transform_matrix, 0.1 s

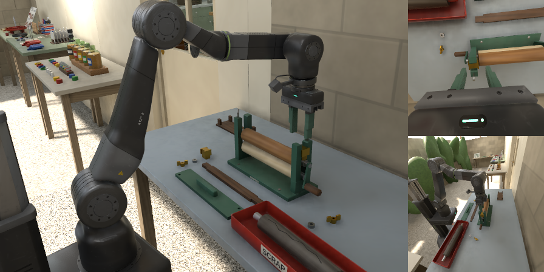R 570 -217 196, 0 0 -100, 16 99 0, 44. Base. Camera -256 -797 619, 59 71 -40, 75 -66 -6
matrix: -0.986 0.164 0.004 0.570 0.164 0.986 -0.002 -0.217 -0.004 -0.001 -1.000 0.196; gripper: 0.044
base: 0.000 0.000 0.000

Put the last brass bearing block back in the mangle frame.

matrix: -0.987 0.163 0.002 0.566 0.163 0.987 -0.001 -0.179 -0.002 -0.001 -1.000 0.203
